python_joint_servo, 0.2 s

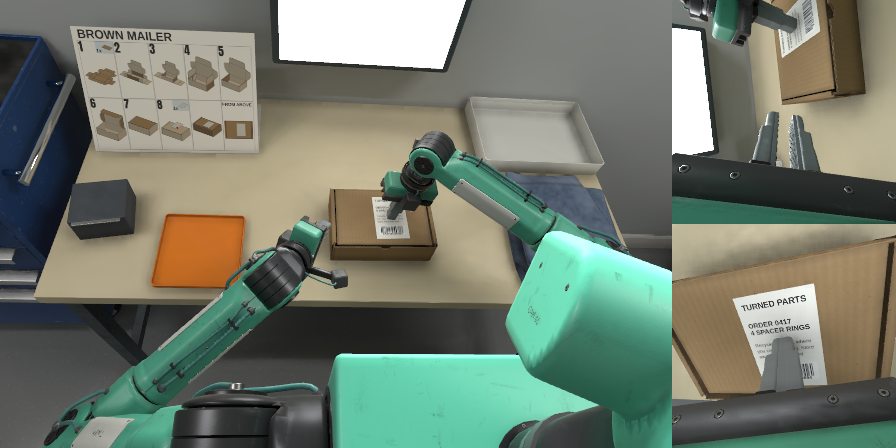R joints 55 17 -63 84 61 -91 55, 613 -18 890, -1 19 -98, 2 -98 -19, 0. L joints 7 41 -31 136 16 -58 -64, 505 150 982, 77 -41 -49, -42 26 -87, 12. Torso joints 702. Base. Camera 36 192 1733, 54 -8 -84, -2 -100 8
right.servo_j([0.956, 0.301, -1.094, 1.471, 1.064, -1.583, 0.965])
right.gripper.move(0.000)
left.servo_j([0.118, 0.710, -0.533, 2.382, 0.277, -1.009, -1.118])
left.gripper.move(0.012)
torso.move(0.702)
base.move(0.000, 0.000, 0.000)

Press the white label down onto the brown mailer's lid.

right.servo_j([0.950, 0.299, -1.096, 1.461, 1.060, -1.574, 0.958])
right.gripper.move(0.001)
left.servo_j([0.234, 0.879, -0.499, 2.352, 0.614, -1.031, -1.190])
